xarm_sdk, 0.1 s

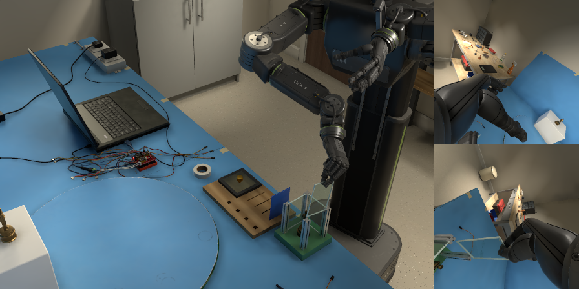R 530 142 248, 60 -11 -79, 33 94 11, 0, tips 13 33 105, 14 44 106, 5 38 53, -8 36 47, -18 35 42. L 502 131 572, 71 -61 -36, -61 -78 12, 81, tips 13 10 103, 18 -89 104, 3 -89 105, -11 -90 102, -24 -88 86. Base. Camera 1505 604 1142, -61 -53 -59, -65 76 0
right.set_servo_cartesian([529.6, 141.6, 248.4, 171.8, 36.7, 155.6])
right.set_gripper_position(0)
right.move_thumb(13.4, 32.9, 104.6)
right.move_index(14.3, 43.6, 105.7)
right.move_middle(5.5, 37.6, 53.2)
right.move_ring(-8.4, 35.7, 47.0)
right.move_little(-18.2, 35.1, 42.4)
left.set_servo_cartesian([502.4, 130.8, 572.1, 161.8, -67.9, -21.2])
left.set_gripper_position(850)
left.move_thumb(12.6, 10.3, 103.3)
left.move_index(17.8, -89.0, 104.3)
left.move_middle(3.3, -89.5, 105.3)
left.move_ring(-10.6, -90.1, 102.1)
left.move_little(-23.6, -87.9, 85.7)
base.move(0.0, 0.0, 0.0)

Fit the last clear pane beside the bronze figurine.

right.set_servo_cartesian([526.4, 142.2, 243.7, 169.0, 36.7, 154.0])
right.move_thumb(14.9, 43.0, 101.1)
right.move_index(15.5, 34.6, 102.6)
right.move_ring(-8.5, 35.5, 46.9)
right.move_little(-17.9, 35.1, 42.3)
left.set_servo_cartesian([502.4, 130.6, 572.0, 161.9, -67.8, -21.3])
base.move(-0.2, -0.1, 0.0)
